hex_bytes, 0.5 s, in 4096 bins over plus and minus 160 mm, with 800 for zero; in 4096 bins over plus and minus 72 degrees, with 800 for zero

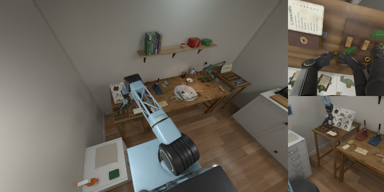R -228 1109 784, -1 100 0, -90 -1 -43, 9, tips 0 -18 176, 30 114 166, 0 14 179, -30 114 165. Base. Camera 2041, 0 75 66, 100 0 0

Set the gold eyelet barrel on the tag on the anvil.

9A83357CE8108028A7FFF800800800800800800800800800800800800800800800
